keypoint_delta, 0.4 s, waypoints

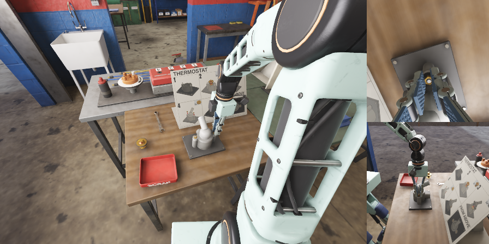R 151 502 452, 1 100 0, 24 0 -97, 12. Base. Camera 1459, 0 71 71, 100 0 0

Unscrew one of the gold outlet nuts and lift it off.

R496500503488500478510500524 B500500500
